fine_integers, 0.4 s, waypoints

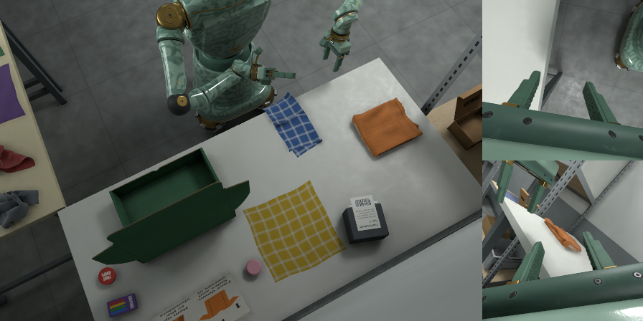R 492 86 876, 64 75 15, 36 -47 81, 59. L 503 262 856, 17 -20 -97, -99 0 -17, 66. Base. Camera 1223 -428 2210, -35 13 -93, 45 89 -5
49187,8613,87615,12331,15834,23299,5947,50274,26197,85550,21633,-22104,4107,6601,0,0,0

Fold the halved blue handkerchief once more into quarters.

50045,2690,83495,12413,13948,19146,5947,50263,26197,85584,21636,-22107,4112,6601,0,3,0
